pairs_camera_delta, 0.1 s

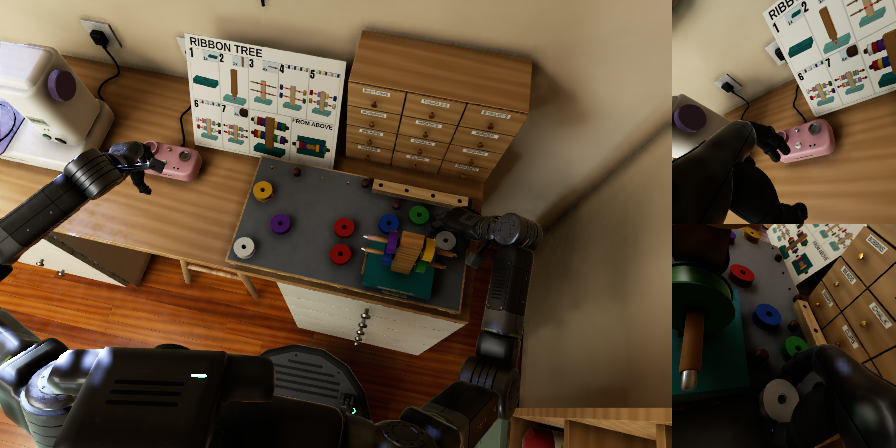R 270 41 1077, -8 45 89, -65 -70 30, 41, tips 15 19 124, 24 75 125, 6 75 125, -10 40 63, -21 39 56. L -429 -110 994, 0 39 92, 15 91 -38, 59, tips 15 -10 124, 24 -84 125, 6 -83 125, -10 -40 66, -21 -39 60. Base. Camera 1059, 0 -39 -92

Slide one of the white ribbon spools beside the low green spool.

R: position x=+1 y=-9 z=-19 rotation rx=+0.0 ry=-0.7 rz=+0.8 grip=-15 thumb thumb_x=+3 thumb_y=+27 thumb_z=-8 index index_x=-2 index_y=-17 index_z=-3 middle middle_x=+0 middle_y=-14 middle_z=-4 ring ring_x=+0 ring_y=+0 ring_z=-2 little little_x=+1 little_y=+1 little_z=-2 | L: position x=+0 y=+0 z=+0 grip=+1 thumb thumb_x=-1 thumb_y=+1 thumb_z=+0 index index_x=+0 index_y=+0 index_z=+0 middle middle_x=+0 middle_y=+0 middle_z=+0 ring ring_x=+0 ring_y=+0 ring_z=+0 little little_x=+0 little_y=+0 little_z=+0 | base forward=+0 left=+0 turn_left=+0.0
